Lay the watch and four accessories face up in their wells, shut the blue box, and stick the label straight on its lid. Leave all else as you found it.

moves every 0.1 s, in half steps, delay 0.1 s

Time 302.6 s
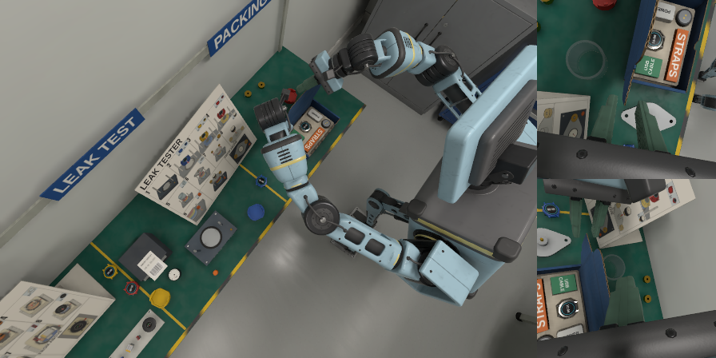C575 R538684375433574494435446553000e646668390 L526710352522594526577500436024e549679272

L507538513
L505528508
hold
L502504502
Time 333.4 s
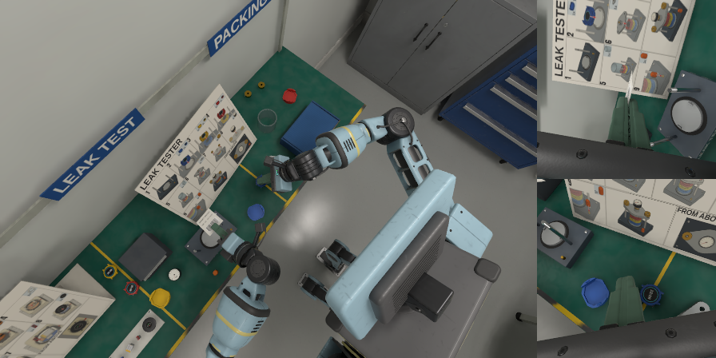C575 R507717307440580494491500600000e610679341 L476704268433550555539587469000e480681167

R475484538500462502500 L576532573498500502500
R475484538502462500500 L576532571
R473484538502462500500 L577532569500502500500
R473482538502462500500 L571528566
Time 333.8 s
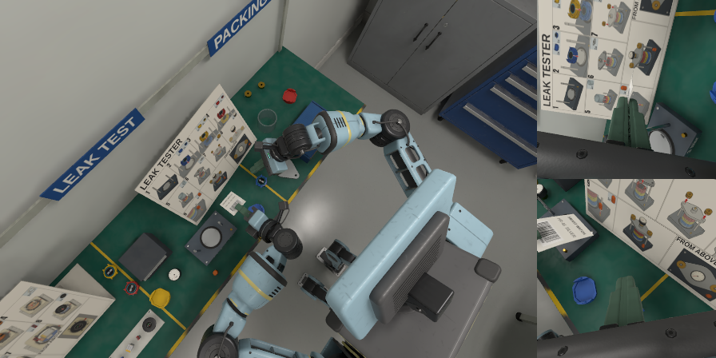C575 R501713315443579477463501593000e607682340 L494711284433550555539586468000e483683191

R475484538502462500500 L556522553e534496573
R477486536502464500500 L537514535e526474546
R482488529502472500500 L519506516e514482523
R487490517500482500500 Le504492504
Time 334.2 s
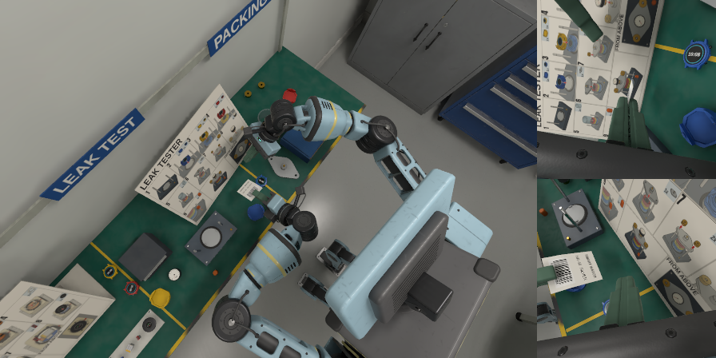C575 R496710323452579462438501579000e596682334 L506716296434550555539586468000e490682207

R495500508500492500500
hold
L500504500
R500500502
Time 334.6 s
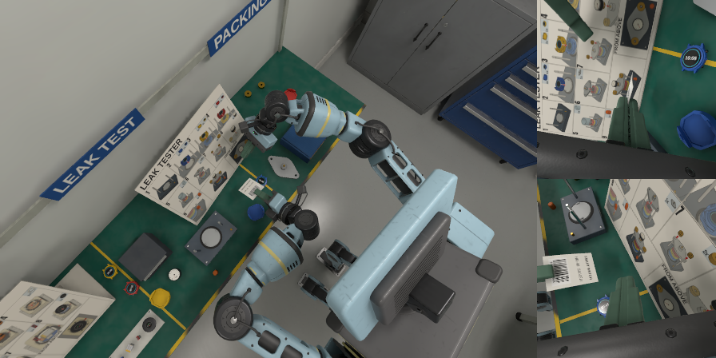C575 R494708325455579458432500573000e592681331 L507716296434550556539586468000e491681208

hold
hold
B500499500
B500497500
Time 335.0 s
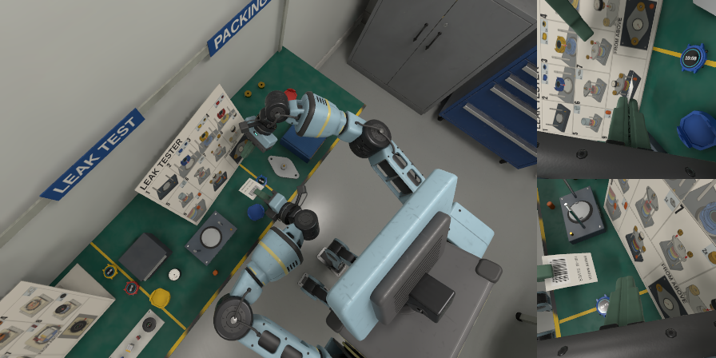C575 R494708325455579458432500573000e592681331 L507716296434550556539586468000e491681208

B500493500
B500489500
B499486500
B499483500
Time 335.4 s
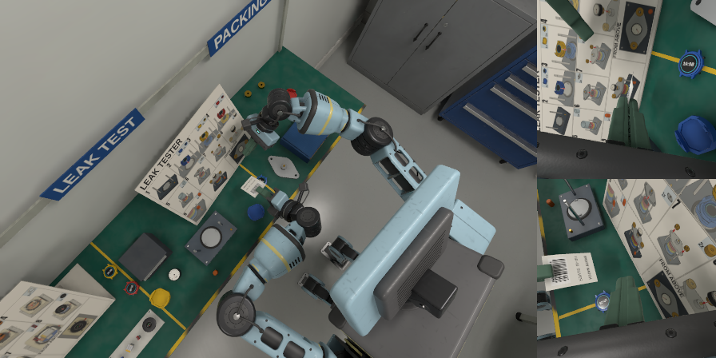C575 R496708328455579458432500573000e594681333 L509716299434550556539586468000e493681210

B499480501
B500477501
B500474500
B499471500
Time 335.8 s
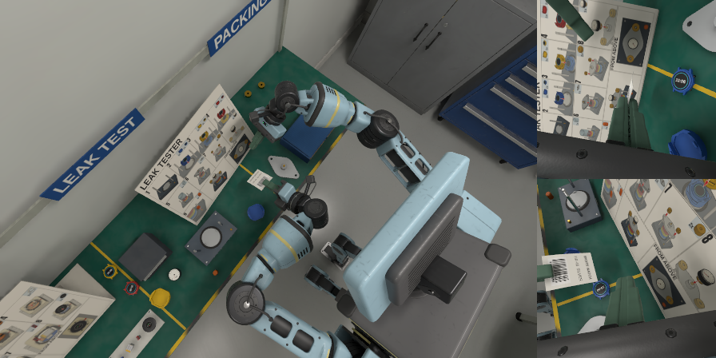C575 R502708335455579458432500573000e599681340 L515716306434550556539586468000e498681216

B499469500
B499467501
B499465501
B499464501
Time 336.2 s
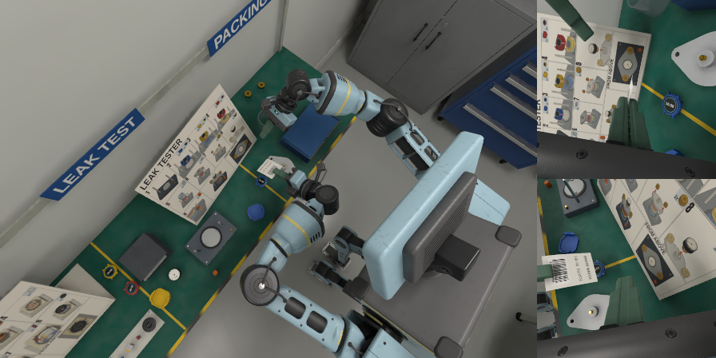C575 R511708345455579458432500573000e608681350 L524716316434550555539586468000e507681227

B499463500
R500500500 B499462500
B498462500
B498461501
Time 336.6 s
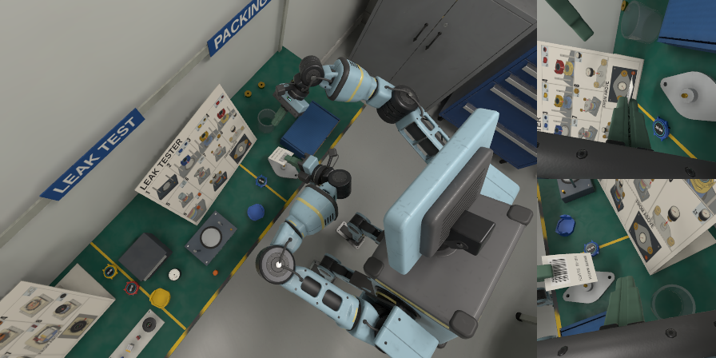C575 R522708358455579458432500573000e618681362 L535716329434550555539586468000e517681239

B499461501
B499462501
B499464500
B499465500
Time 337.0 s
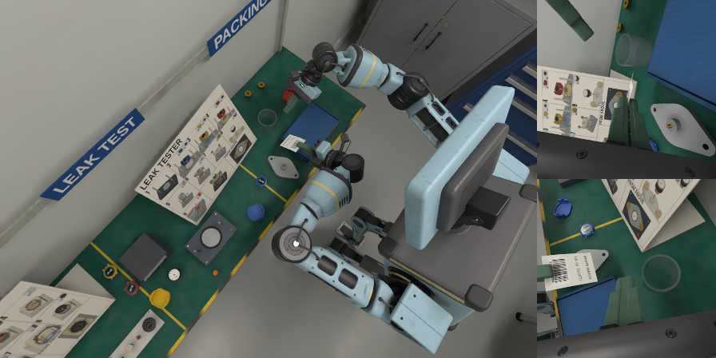C575 R532709371455579458432500573000e629681375 L545716341433550555539586468000e529681251

B499466500
B499467501
B499469501
B499472500
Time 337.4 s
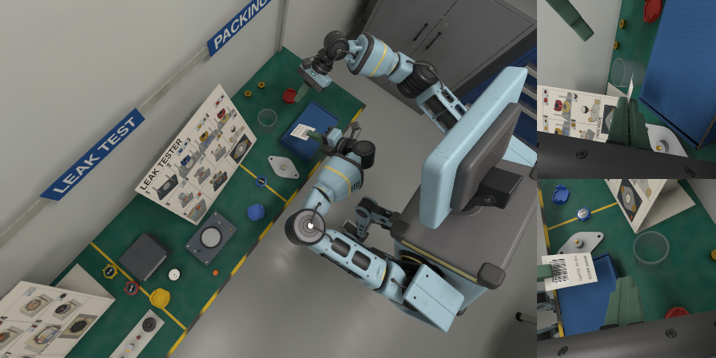C575 R542708382455579458431500573000e639681387 L555716353433550555539586468000e538681263

B499475500
B500478501
B500481501
B499484500
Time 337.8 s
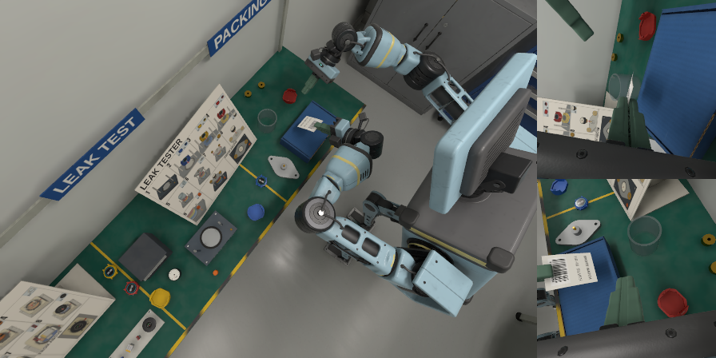C575 R549708390455579458431500573000e646681395 L562716361433550555539586468000e546681271

B499487500
B500490500
B500494500
hold
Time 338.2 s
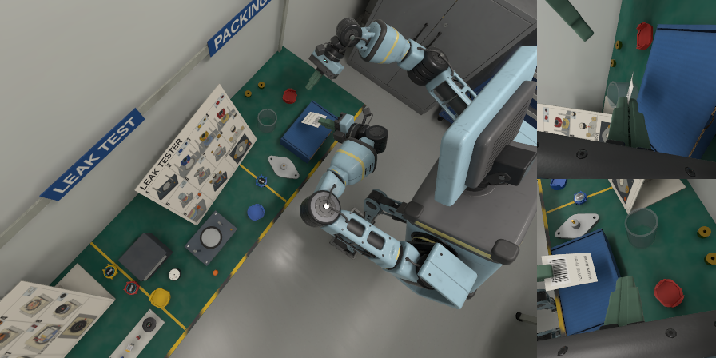C575 R552708394455579458431500573000e650681400 L565716365433550555539586468000e550681276

hold
hold
hold
hold
